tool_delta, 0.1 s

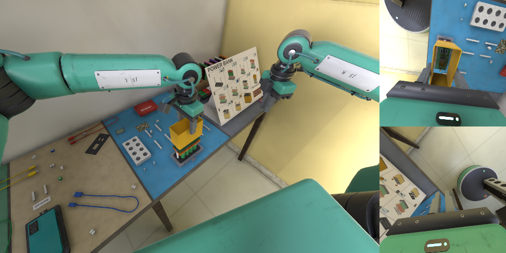R 283 346 425, 0 100 0, 20 0 -98, 11. L -11 382 362, 0 100 0, -66 0 75, 54. Base. Camera 559, 0 73 68, 100 0 0

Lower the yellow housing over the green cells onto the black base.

R500500500500500500500 L500500513500500500494 B500500500
